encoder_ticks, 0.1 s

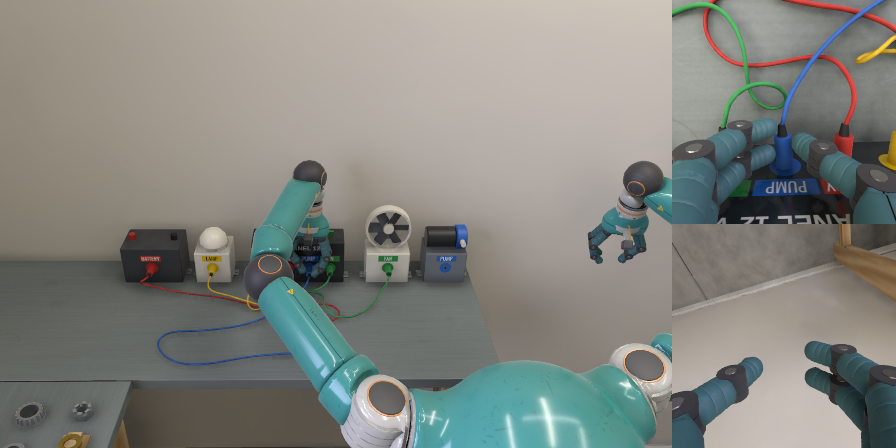R joints 138 106 -64 112 -78 108 151, 471 -388 138, 28 -11 -95, 38 92 0, 32, tips 0 -25 145, 12 24 147, -12 24 146. L joints 139 63 -82 61 -77 107 106, 640 270 62, -5 2 -100, 23 97 1, 11, tips 0 15 145, 12 -13 147, -12 -14 146. Torso joints 233. Base. Camera -593 439 905, 85 -16 -50, -18 -98 1
3620,3249,1322,3319,1162,3282,3770,32,0,-25,145,12,24,147,-12,24,146,3624,2770,1118,2745,1167,3260,3256,11,0,15,145,12,-13,147,-12,-14,146,233,0,0,2048

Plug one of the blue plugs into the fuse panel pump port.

3620,3249,1322,3319,1162,3282,3770,32,0,-26,146,12,25,147,-12,24,146,3639,2837,1137,2868,1176,3263,3274,25,0,24,145,12,-24,147,-12,-23,146,233,0,0,2048
